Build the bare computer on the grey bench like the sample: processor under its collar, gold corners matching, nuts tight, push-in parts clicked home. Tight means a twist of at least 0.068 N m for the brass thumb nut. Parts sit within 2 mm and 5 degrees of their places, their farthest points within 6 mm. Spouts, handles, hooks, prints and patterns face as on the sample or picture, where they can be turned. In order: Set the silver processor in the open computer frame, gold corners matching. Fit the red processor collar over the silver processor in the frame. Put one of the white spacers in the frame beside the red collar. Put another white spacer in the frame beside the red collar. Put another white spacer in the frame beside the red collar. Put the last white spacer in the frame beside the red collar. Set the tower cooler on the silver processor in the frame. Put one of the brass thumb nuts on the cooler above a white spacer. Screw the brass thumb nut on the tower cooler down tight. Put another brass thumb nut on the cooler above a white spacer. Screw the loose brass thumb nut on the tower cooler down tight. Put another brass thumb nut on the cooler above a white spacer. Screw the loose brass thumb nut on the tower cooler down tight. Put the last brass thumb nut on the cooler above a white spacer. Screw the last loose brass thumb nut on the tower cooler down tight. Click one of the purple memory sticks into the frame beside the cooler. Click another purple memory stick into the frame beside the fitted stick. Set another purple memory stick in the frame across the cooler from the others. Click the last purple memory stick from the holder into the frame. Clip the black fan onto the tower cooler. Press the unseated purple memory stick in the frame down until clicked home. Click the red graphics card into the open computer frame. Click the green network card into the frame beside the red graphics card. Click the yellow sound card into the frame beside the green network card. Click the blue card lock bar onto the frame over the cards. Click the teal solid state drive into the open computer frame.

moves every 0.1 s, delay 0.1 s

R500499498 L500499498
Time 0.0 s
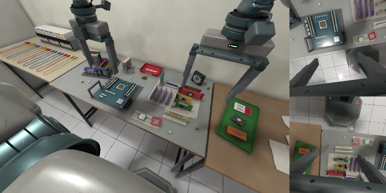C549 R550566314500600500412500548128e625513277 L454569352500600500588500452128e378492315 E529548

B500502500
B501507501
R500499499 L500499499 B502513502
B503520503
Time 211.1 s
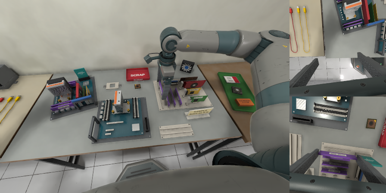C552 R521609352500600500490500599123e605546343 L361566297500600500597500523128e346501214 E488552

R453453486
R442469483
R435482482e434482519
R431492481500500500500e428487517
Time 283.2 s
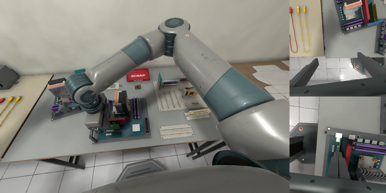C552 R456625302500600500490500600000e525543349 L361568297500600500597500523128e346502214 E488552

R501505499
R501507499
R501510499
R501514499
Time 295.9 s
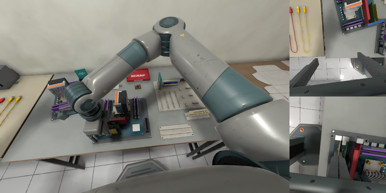C552 R455628297499600500490500600000e521542347 L361568298500600500597500523128e346502214 E488552

hold
hold
R502499499
R502497499
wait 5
R502498499
R502499499500500501512
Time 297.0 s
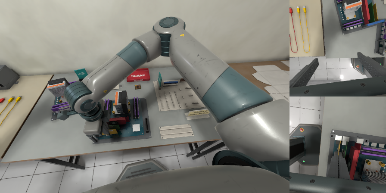C552 R456628297499600500490500600000e521542347 L362568297500600500597500523128e346502214 E488552

hold
R502500500
hold
R501498500
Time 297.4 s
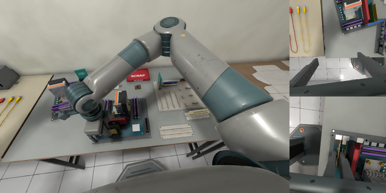C552 R456628297499600500490500600012e522542348 L362568297500600500597500523128e346502214 E488552

R501484499
R502468500
R506451504
R512441510500500500508
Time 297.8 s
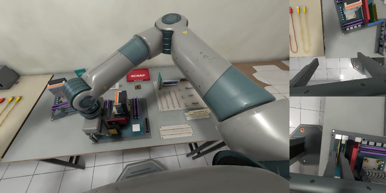C552 R456621298499600500490500600012e524537348 L362568297500600500597500523128e346502214 E488552

R523443521
R534452533
R543468542e562481509
R549481548500500499500
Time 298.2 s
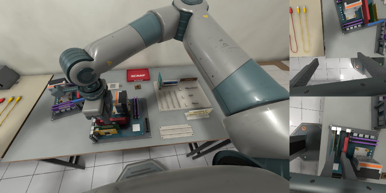C552 R465605307498600500490500600021e538527350 L362568298500600500597500523128e346502214 E488552

R552491551
R553496552
R553498552
R553499552
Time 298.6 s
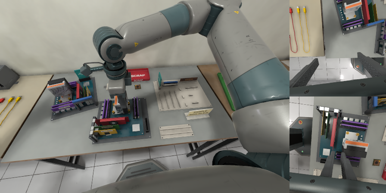C552 R481602323499600500490500600021e561528352 L361567297500600500597500523128e346502214 E488552

R553499552
R554500552501501499500
R554499552e560507489
R553499552e556506487
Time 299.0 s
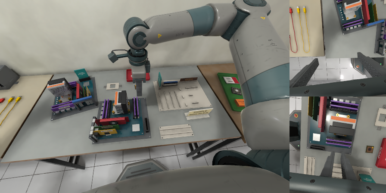C552 R498602340499600500491500600021e582531350 L361567297500600500597500523128e346502214 E488552

R553499553e552507486
R553500553e548508485
R554500553e542508485
R554500552e538508485
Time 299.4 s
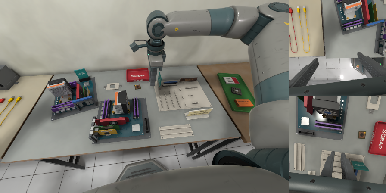C552 R514602358499600500491500600021e599533345 L361568297500600500597500523128e345502214 E488552

R554499552e535507485
R553501552
R552507551
R550516549
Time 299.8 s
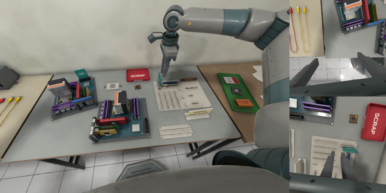C552 R531603375499600500491500600021e609536340 L361568297500600500597500523128e345502214 E488552

R545530544
R538544537501501500500
R528556526
R519562517e500528502
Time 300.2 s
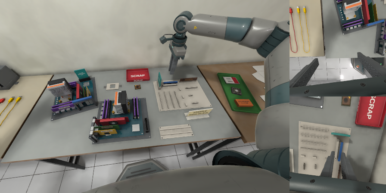C552 R544615387499600499492501600021e614544338 L361568297500600500597500523128e345502214 E488552

R511559510
R506550505
R502532501
hold
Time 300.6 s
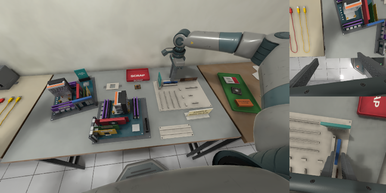C552 R546632390499600500492500600021e614551339 L361567297500600500597500523128e345502213 E488552

R500505499
hold
hold
hold
hold
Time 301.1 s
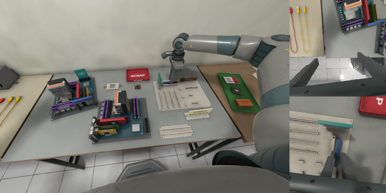C552 R546634390499600500492500600021e614551339 L361567297500600500597500523128e345502214 E488552

hold
R500499499
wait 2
R500505499
R501510498500501500500
R501511498
R501507499
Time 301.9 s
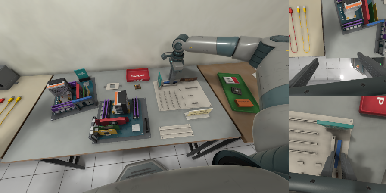C552 R546636390499600500492500600021e613553339 L361567297500600500597500523128e345502214 E488552

hold
hold
R501500499500500500480
hold
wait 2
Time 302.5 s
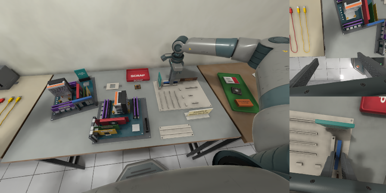C552 R546637390500600500493500600020e613553339 L361567297500600500597500523128e345502214 E488552

hold
hold
R500496499500499500500
R500482499500497500500
R499465499500493500500
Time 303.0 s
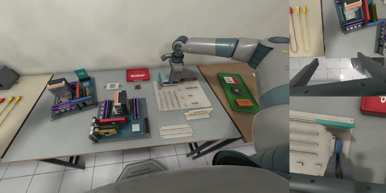C552 R546636390500600500492500600011e613553339 L361567297500600500597500523128e345502214 E488552

R497446496500488500500
R493436493500484500500
R486431487500481500500e495466501
R478434480500480499500
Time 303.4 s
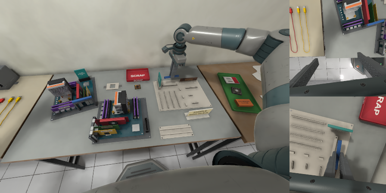C552 R544617388499600500476499597011e614544338 L361567297500600500597500523128e345502214 E488552

R468444471500480499500
R458457464500480499500
R451473458499480500500
R447486454499480500500
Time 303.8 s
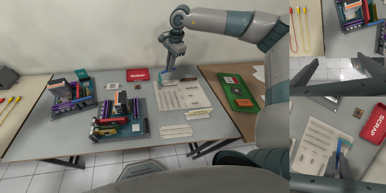C552 R532602378500600501455499589011e608536341 L361567297500600500597500523128e345502214 E488552

R445494451499480500500
R443498451499480501500e461492516
R443499450499480501500e458493516
R443499450500480501500
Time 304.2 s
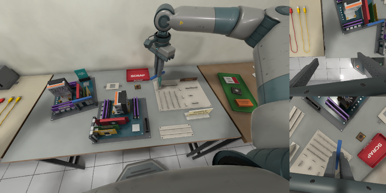C552 R514601363500600500436500577011e597533346 L361567297500600500597500523128e346502214 E488552

R444500450500480500500
R443500451500479500500
R443500451499480501500
R443499451499480501500
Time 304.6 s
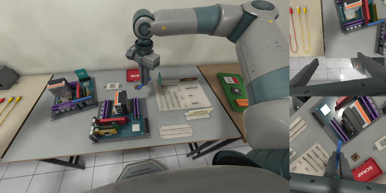C552 R495601347501600501421500561011e579532351 L361567297500600500597500523128e346502214 E488552

R444499451499480501500e436495507
R444499451500480501500
R444499451500480501500
R443499450500480501500
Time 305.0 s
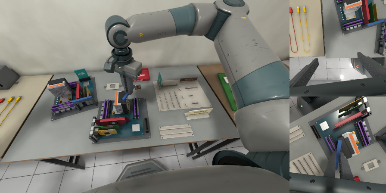C552 R477601332500600500409500542011e559530352 L361568297500600500597500523128e346502214 E488552

R443499451500480500500
R443500451500480500500
R444502451500479500500
R445506451500480501500
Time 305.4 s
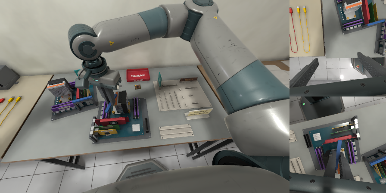C552 R458601317501600500402501520011e535530350 L361568297500600500597500523128e346502214 E488552

R448516454500480501500
R453527459500480501500
R466536470500482501500
R479538480499485501500e472523491
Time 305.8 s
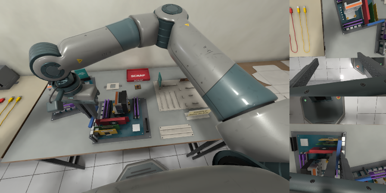C552 R442609303501600501400501498011e516536345 L362568297500600500597500523128e346502214 E488552

R491528490e487516496
R497515496500495501500e495511499
R500505498e498506500
Re499502500
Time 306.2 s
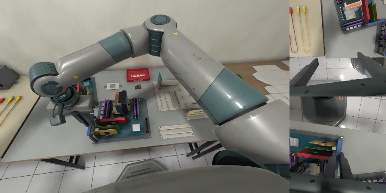C552 R440616301500600500401500490011e513540343 L362567297500600500597500523128e346501214 E488552

hold
hold
R501502500
R501504500500501500500
R501505500
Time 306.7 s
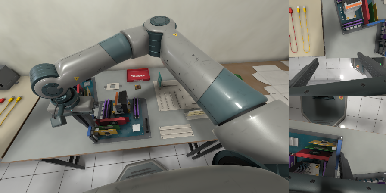C552 R440617301500600500401500490011e512540344 L362568297500600500597500523128e346502214 E488552

R501504499
R501503499
R501503499
R501503499
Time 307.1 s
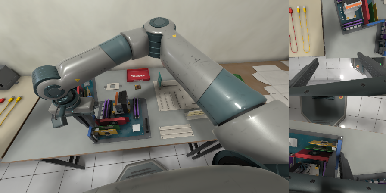C552 R439618301500600500400500490011e512541344 L362568297500600500597500523128e346502214 E488552

R501503499
hold
hold
hold
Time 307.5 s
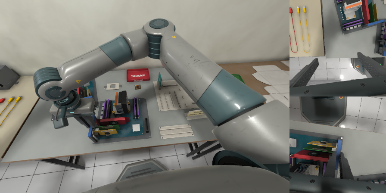C552 R439619301500600500400500490011e512542343 L362568297500600500597500523128e346502214 E488552

R501504500
R501509500
R501514500
R501519500500500499500
R501520500
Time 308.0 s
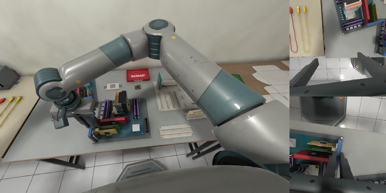C552 R439620302500600500400500490012e511543344 L361568298500600500597500523128e345502215 E488552

R502519500
R501509500
R501504500
R501502500
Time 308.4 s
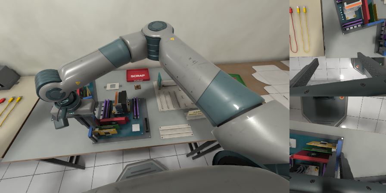C552 R439621301502600500400502490011e511543344 L361568298500600500597500523128e346502215 E488552

R501501500
hold
hold
hold
hold
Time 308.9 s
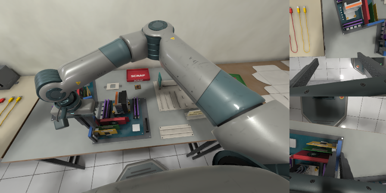C552 R440621301501600500400501490011e512543343 L362568298500600500597500523128e346502214 E488552

R501499500
R501497500
hold
hold
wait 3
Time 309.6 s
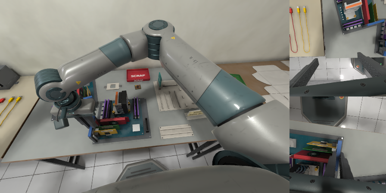C552 R440620301501600500400501490011e512543344 L362568297500600500597500523128e346502214 E488552

R501492500
R501486500
R501486500
R501492499
R501500498
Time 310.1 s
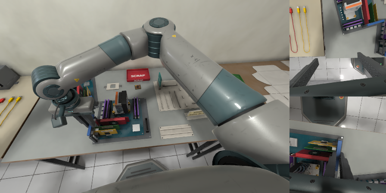C552 R440617301501600500400501490011e512540343 L362568297500600500597500523128e346502214 E488552

R501505499
R501506499
R501505499
R501504499
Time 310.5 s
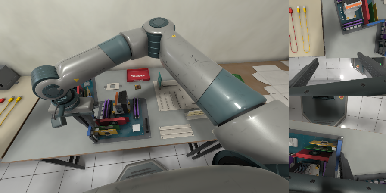C552 R440618301501600500400501490011e512541343 L362568297500600500597500523128e346502214 E488552

R501503499
R501502499
R501502499
R501502499
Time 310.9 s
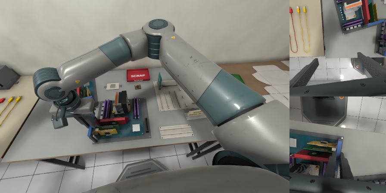C552 R439620301501600500400501490011e512542343 L362568297500600500597500523128e346502214 E488552

R502503499
hold
hold
hold
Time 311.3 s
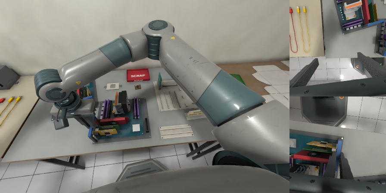C552 R440621301501600500400501490011e512543343 L362568297500600500597500523128e346502214 E488552

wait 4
R502499500
hold
hold
hold
R502500500500500500510
R502500500500500500507
R501498499
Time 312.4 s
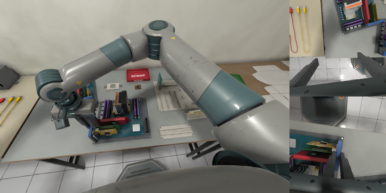C552 R440621301501600500400501490021e512543344 L362568297500600500597500523128e346502214 E488552

R501490499
R501483499
R501484499
hold
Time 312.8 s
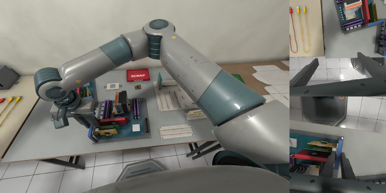C552 R440618301501600500400501490018e512541344 L362568297500600500597500523128e346502214 E488552

hold
hold
R501499500500500501482
hold
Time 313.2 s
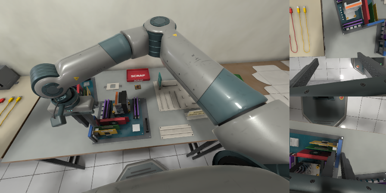C552 R440616301501600500400501490018e513540344 L362568297500600500597500523128e346502214 E488552

hold
hold
R501500499
R501502499
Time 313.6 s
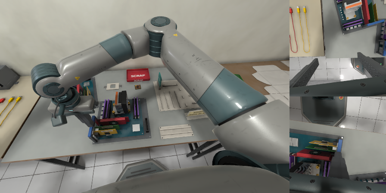C552 R440616301500600500400500490000e513540344 L362568297500600500597500523128e346502214 E488552

R501505499
R501508499
R501512499
R501515499
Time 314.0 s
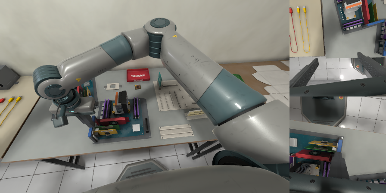C552 R440618301500600500400500490000e513542344 L362568297500600500597500523128e346502214 E488552

R501519499
R501520499
R501519499500500499500
R501513499
